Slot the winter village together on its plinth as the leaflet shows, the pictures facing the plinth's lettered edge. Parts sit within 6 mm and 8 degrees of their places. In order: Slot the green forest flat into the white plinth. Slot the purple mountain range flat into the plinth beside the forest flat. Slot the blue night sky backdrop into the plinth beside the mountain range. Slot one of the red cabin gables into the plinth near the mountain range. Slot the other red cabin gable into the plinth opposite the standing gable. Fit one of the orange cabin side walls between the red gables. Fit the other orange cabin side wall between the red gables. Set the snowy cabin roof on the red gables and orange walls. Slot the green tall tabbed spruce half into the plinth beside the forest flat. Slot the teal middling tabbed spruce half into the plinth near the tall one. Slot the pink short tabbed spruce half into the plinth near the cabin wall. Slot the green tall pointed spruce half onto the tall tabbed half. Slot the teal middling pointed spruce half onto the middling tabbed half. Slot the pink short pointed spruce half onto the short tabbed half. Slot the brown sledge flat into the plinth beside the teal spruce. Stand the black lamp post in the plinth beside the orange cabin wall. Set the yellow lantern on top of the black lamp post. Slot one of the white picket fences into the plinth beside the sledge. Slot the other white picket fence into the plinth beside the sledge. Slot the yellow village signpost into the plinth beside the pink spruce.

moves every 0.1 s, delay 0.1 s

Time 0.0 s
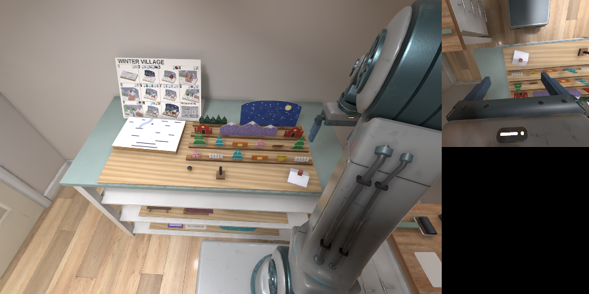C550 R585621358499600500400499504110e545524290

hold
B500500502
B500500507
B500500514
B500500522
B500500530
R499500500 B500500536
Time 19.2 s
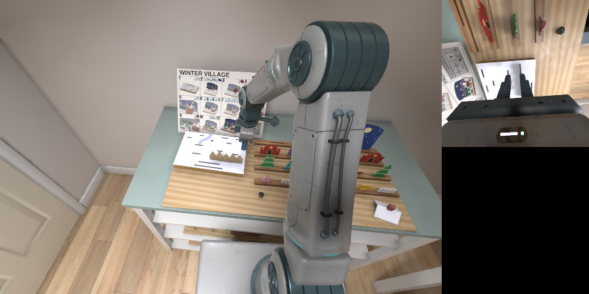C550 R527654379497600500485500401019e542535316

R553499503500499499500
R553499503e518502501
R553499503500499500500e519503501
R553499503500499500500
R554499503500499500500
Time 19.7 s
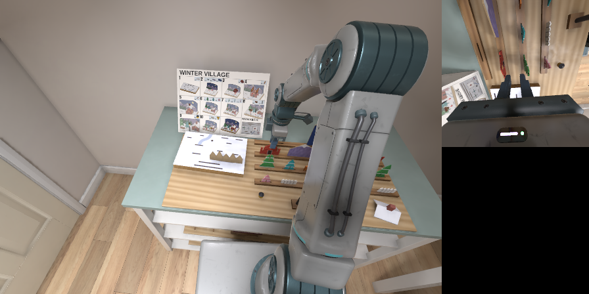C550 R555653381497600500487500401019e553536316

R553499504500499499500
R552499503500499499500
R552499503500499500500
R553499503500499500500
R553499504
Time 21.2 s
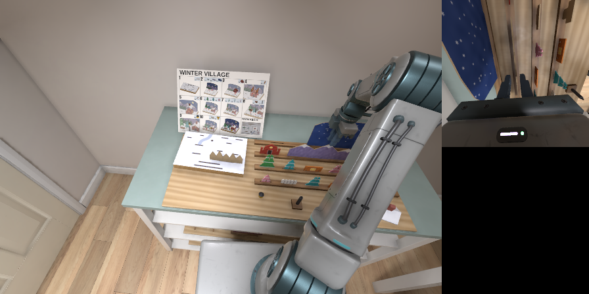C550 R609654386497600500490500400019e577548320

R499517501
R499521501500499500500
R500518500
R500511500
R500506500
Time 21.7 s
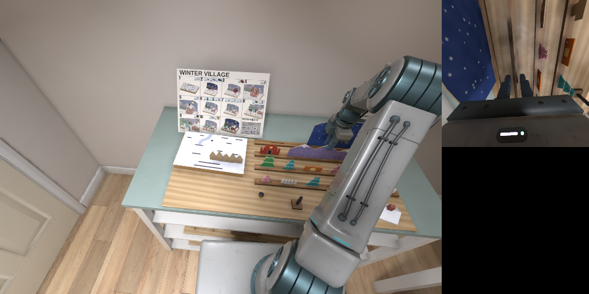C550 R609663386497600500491500400019e579552323

hold
hold
R500499500500500500481
hold
hold
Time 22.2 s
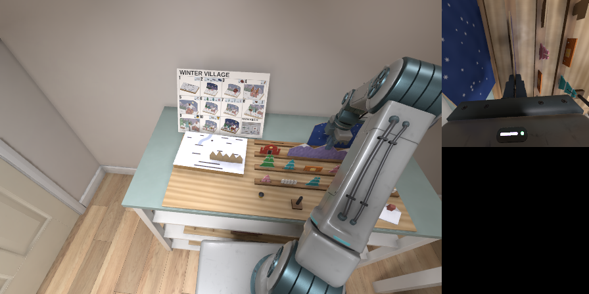C550 R609663386497600500491500400002e579552323

hold
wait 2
R500490500
R499478499
R495464498
R490457496501502500500
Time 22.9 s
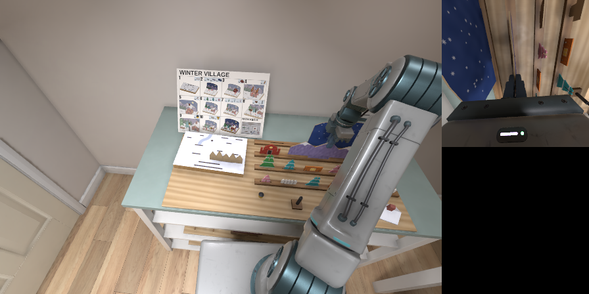C550 R609657386497600500491500400002e577548320

R482457494500510500500
R474461491500519500500
R466468489500528500500
R461475487500535501500
R456481486500538501500
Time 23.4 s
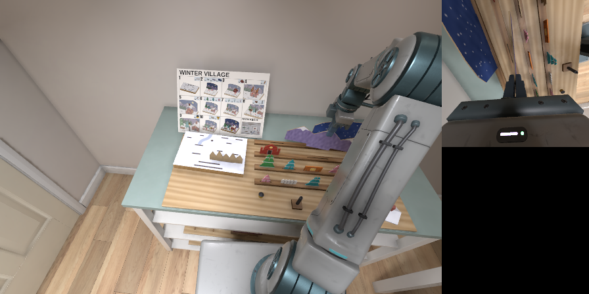C550 R596637381498600502460501408002e564535309

R452485485499538501500
R449487484499537500500
R449488485499538500500
R449489486500538501500
R449491488500538501500
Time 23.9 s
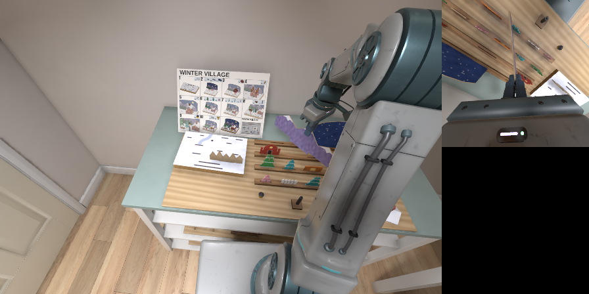C550 R570630373499600502411500455002e548526298

R450493490500539501500
R450495492500539500500
R450497494500538500500
R449499496500538501500
R447502499500538501500
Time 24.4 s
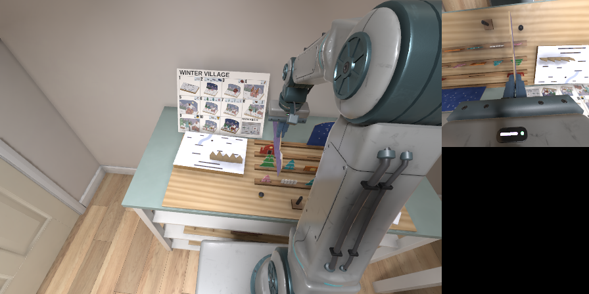C550 R544627368500600502403500523002e539524291

R446505501500538501500
R446508504500538501500
R447510507500538501500
R447512509500538501500
R448514510500538500500
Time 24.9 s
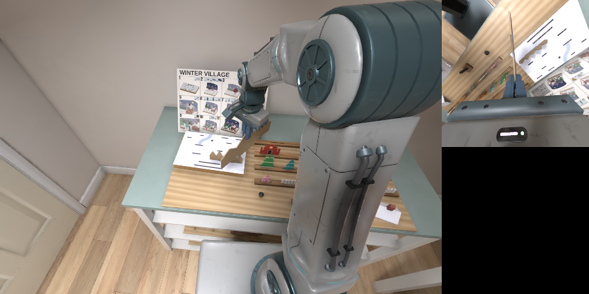C550 R515631370501600501440500580002e529526297

R449516511500538500500
R452517511501538501500
R458519509501537501500
R466522507500533500500
R475529506500520500500
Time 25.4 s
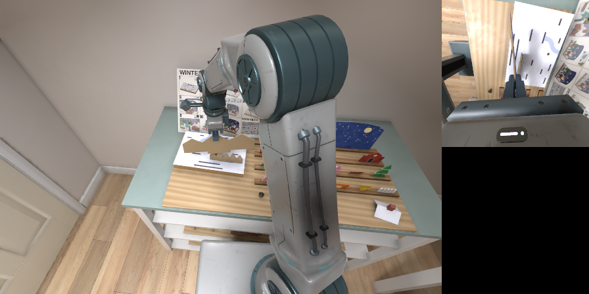C550 R491640374501600500504500600002e515534307

R482533505
R489529502
R495521500
R499510500
R501503500
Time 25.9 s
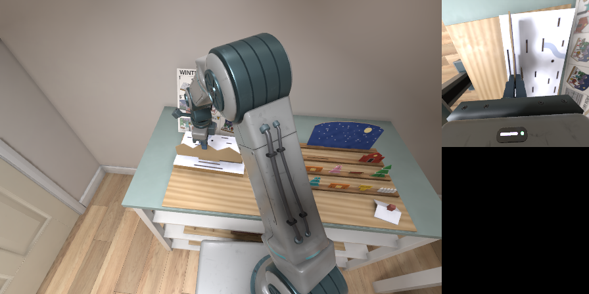C550 R483654376501600500515500599002e509540313

hold
hold
R500491500
R500485500
R499490500500501499500
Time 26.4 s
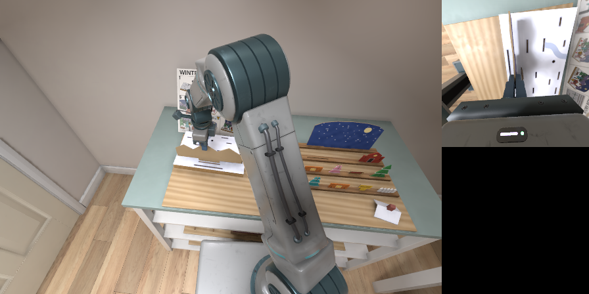C550 R484652376501600500515500599002e509539311

R498501499499501498500
hold
hold
hold
hold
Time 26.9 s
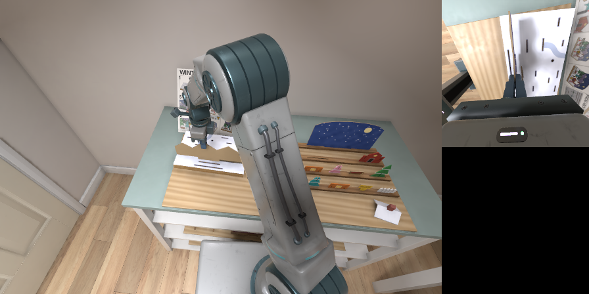C550 R483651376503600499516501599002e508539312

R500501500
R500502500
R500504500
R500504500
R500504499
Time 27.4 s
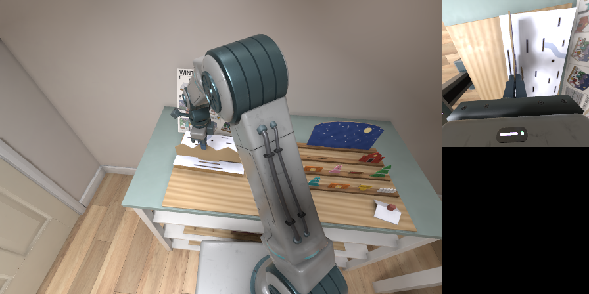C550 R483653376503600499516501599002e508540312

R500504499
R500506500
R500508500
R500507500
R500505500
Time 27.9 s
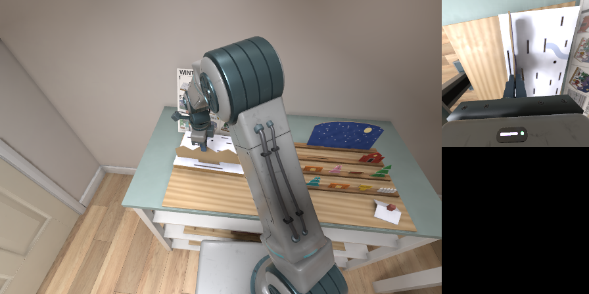C550 R483656376503600499516501599002e507541314

hold
hold
hold
R501500500500500500512
hold
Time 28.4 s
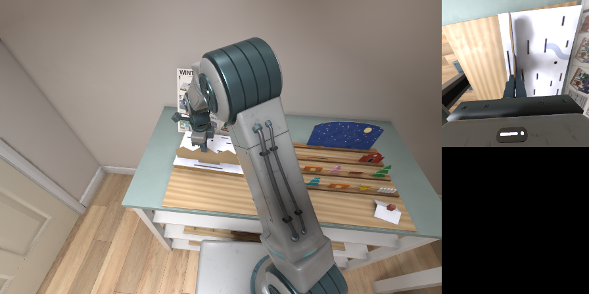C550 R483657376503600499516501599015e507541314

hold
hold
R501494500
R503484500
R512477502500499500517
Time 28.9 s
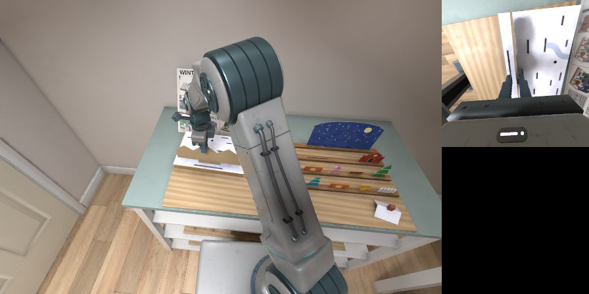C550 R484654376503600499516501599014e508540313

R526474504
R540479506
R549486508
R554493509
R556496509500499500500
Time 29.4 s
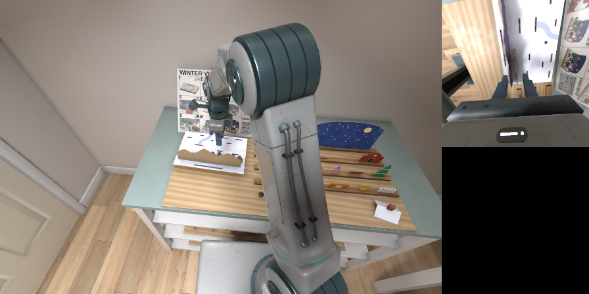C550 R504645379503600499515501599031e518535310

R555497508
R555497508
R555497508
R555497509500499500500
R555497509
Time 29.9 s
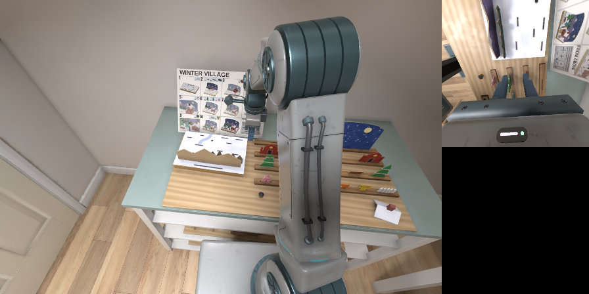C550 R533643384502600499513500599031e530534313

R555497509
R555497508
R555497508500499500500
R555497508
R555497509
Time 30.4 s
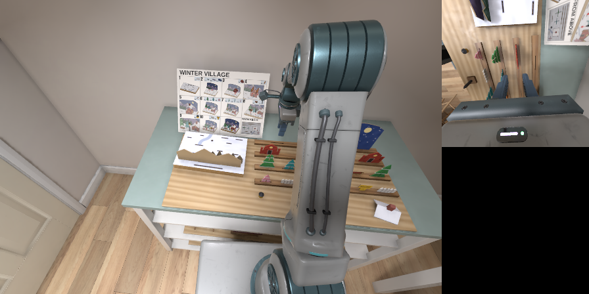C550 R562641389502600500512500599031e541536318

R554497509500499500500
R554497509
R555497509
R555498508501499500500
R554498508
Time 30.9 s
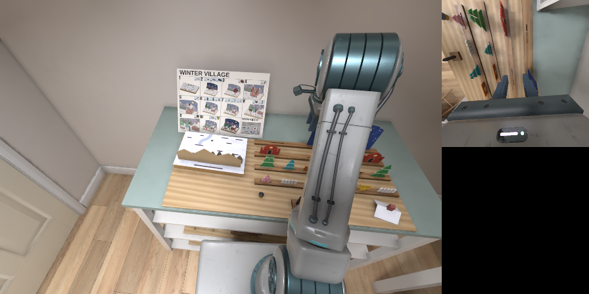C550 R591640394501600500511500599031e554543324

R554498509
R555498510
R555500509
R552501509500499500500
R549502509
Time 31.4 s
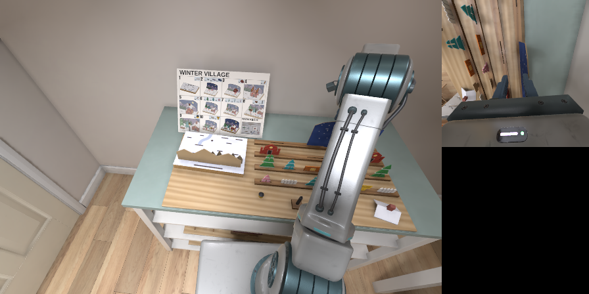C550 R620639399501600500510500600031e570555331

R540504507
R528506504
R515505503
hold
hold
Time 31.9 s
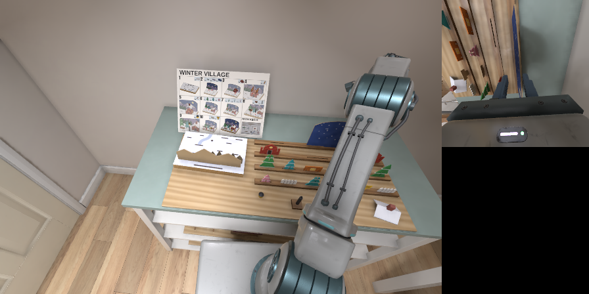C550 R633642402501600501509499600031e579565334

hold
hold
R501508499
R501515498
R500521499
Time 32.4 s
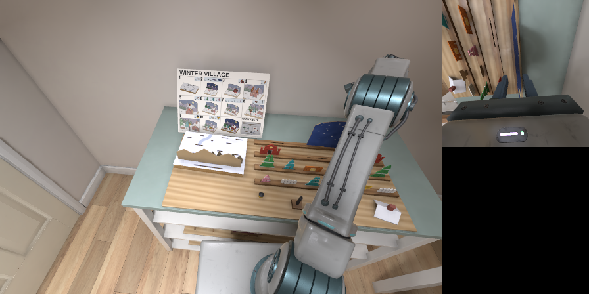C550 R633645401501600501509499600031e579565335

R499522499
R500520500
R500516500
R500510500
R500505500
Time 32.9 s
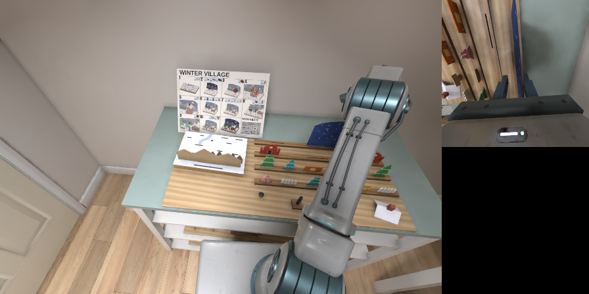C550 R633654401501600500510499600031e579568336

hold
hold
R500499500500500500469
hold
hold
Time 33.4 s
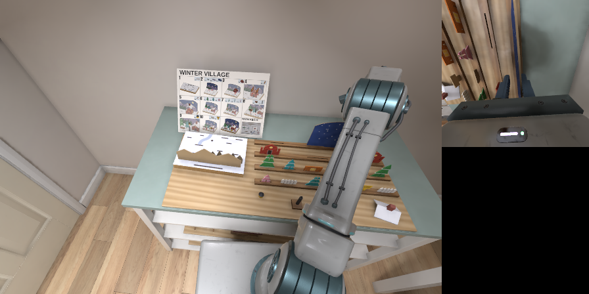C550 R633654401501600501510499600003e580568336

hold
hold
hold
R500490499
R498478498500499500500
R492466496500497500500
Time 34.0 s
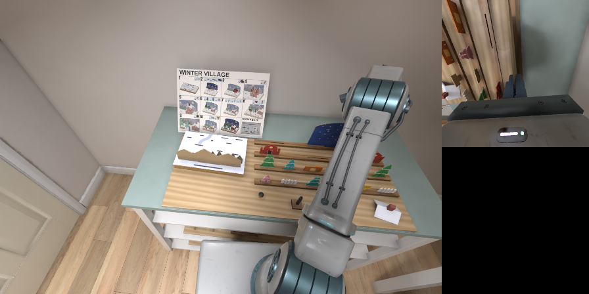C550 R633650401501600501509499600003e579566335

R484462493500493500500
R472468488500483500500
R460476483500473500500
R452483480500469500500
R450486479499469500500
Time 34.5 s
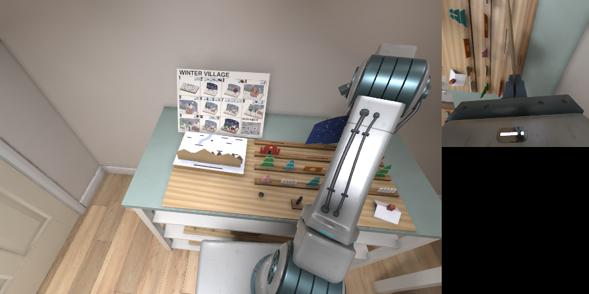C550 R617635394501600502474498597003e569548325

R450488479499469500500
R451488479499469501500
R451488479500469501500
R451488479500469500500
R450488480500469500500
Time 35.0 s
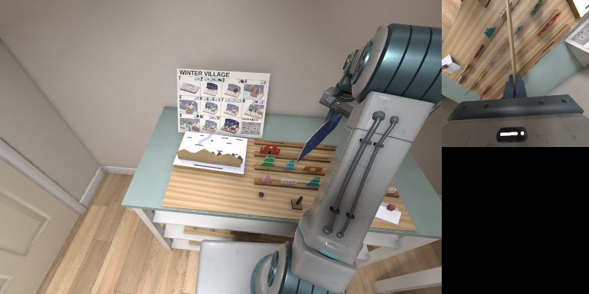C550 R591629383500600503426499567003e557533309

R449488480499469500500
R450488481499468500500
R449488482499466500500
R448489484500465501500
R448490485500464501500
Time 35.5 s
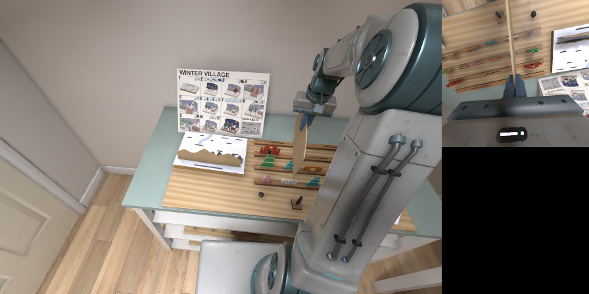C550 R564623372499600502401499512003e548525294

R448490486500464500500
R448490488499466500500
R447490491499470500500
R446491494500473500500
R445492496500473501500
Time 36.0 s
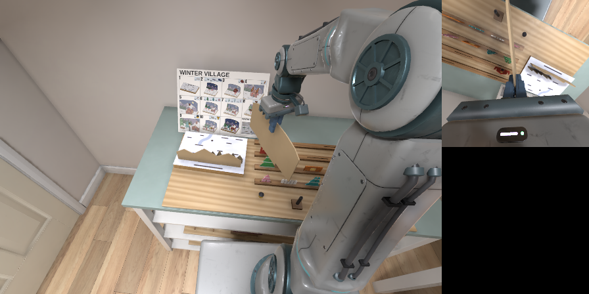C550 R536618366499600501411500454003e542522286

R445493499500473501500
R446495503500471500500
R446497506500469500500
R446502508500467500500
R448509508500466501500
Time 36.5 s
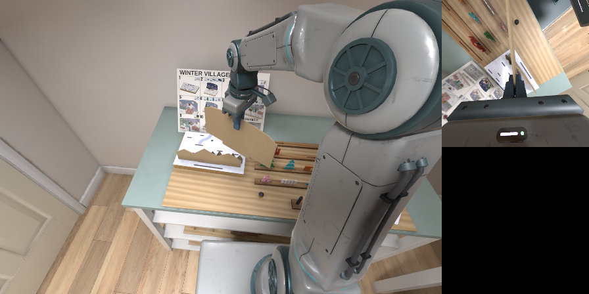C550 R507616368498600500449499414003e537524292

R455518507500468501500
R463525506500474500500
R472532505501485500500
R479538503
R487540502
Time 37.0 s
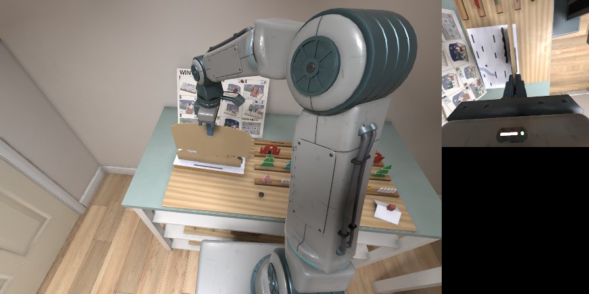C550 R488631370498600500485500401003e533530306

R492539501500500500500
R496531500
R499521500
R501510500
hold
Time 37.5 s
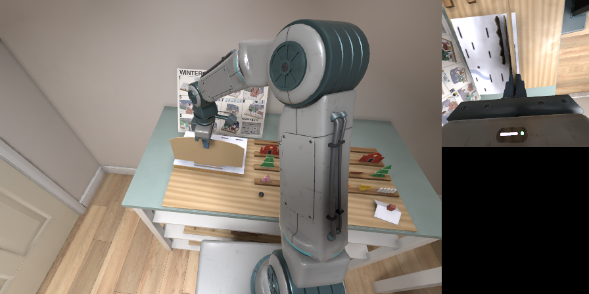C550 R486645370498600500485499401003e530535314

hold
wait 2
R499501500
R499503501
R499505501
R500506500
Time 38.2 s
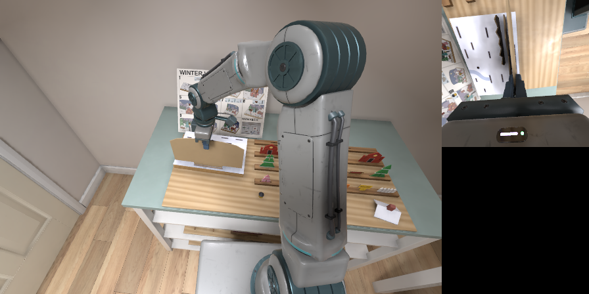C550 R486646371498600500485500401003e530535315

R500506499
R500506500
R500507500
R500511500
R500513500
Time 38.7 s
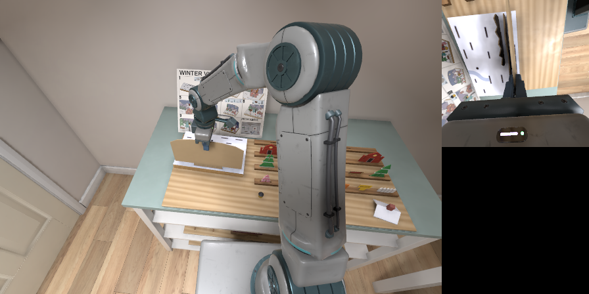C550 R486648371497600500485500401003e529536316

R500514500
hold
R500514500
hold
hold
R500508500
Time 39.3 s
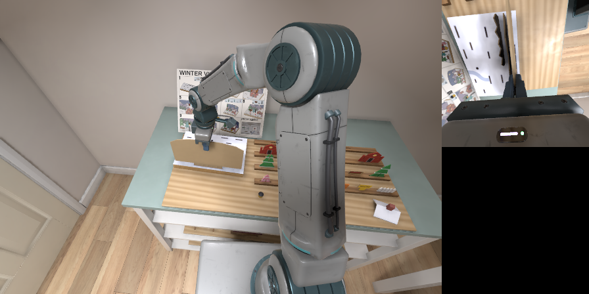C550 R486648371497600500485500401003e529536316

R500503500
R500498500
R500494499
R500493499
hold
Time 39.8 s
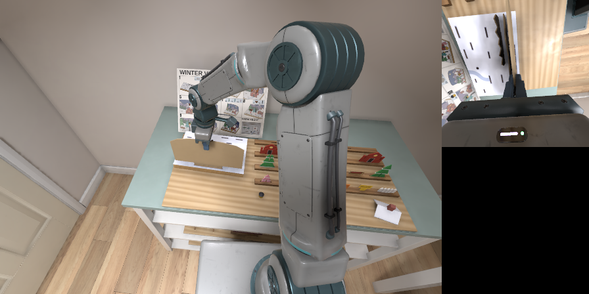C550 R486646370498600500485500401003e530535314

hold
hold
R501501501
R501502501
R500503501
R500503500
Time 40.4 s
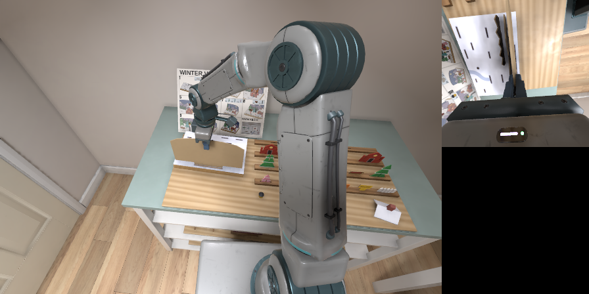C550 R486647371498600500485500401003e530535315

R500503499
R500504499
R500506500
R500509500
R500511500
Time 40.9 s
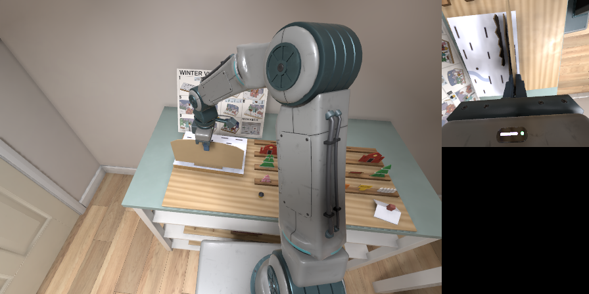C550 R486648371497600500485500401003e530536316

R500512500
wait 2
R500508500
R500503500
R500498500
R500494500
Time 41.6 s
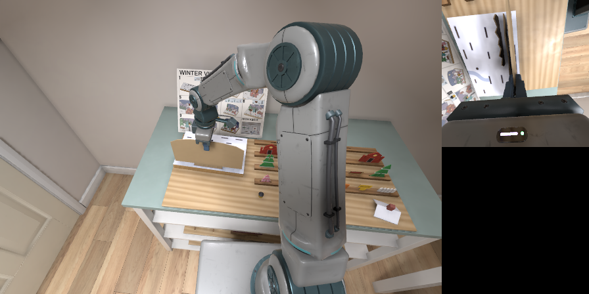C550 R486648371497600500485499401003e530535315

R500493499
hold
hold
hold
R500501500
R500502500
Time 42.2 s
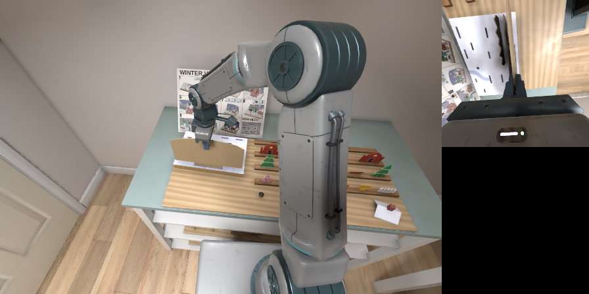C550 R486646370498600500485500401003e530535314

R500504500
R500505500
R500505500
R500505500
R500507500
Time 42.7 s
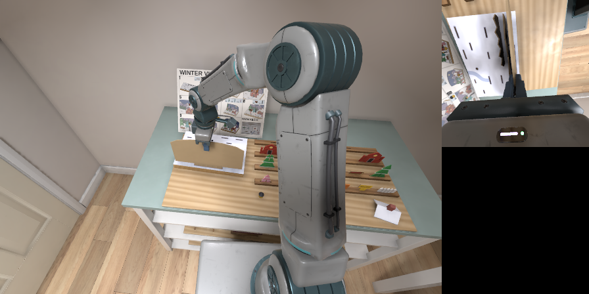C550 R486648370498600500484499401003e530536316

R500508500
R500506500
R500504500
hold
hold
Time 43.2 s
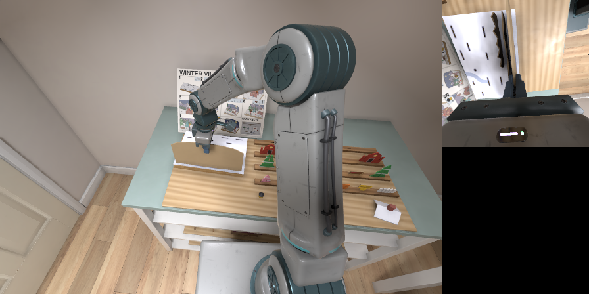C550 R486651370498600500485500401003e529537317

R500501500
hold
R500501500500501500512
hold
hold
hold
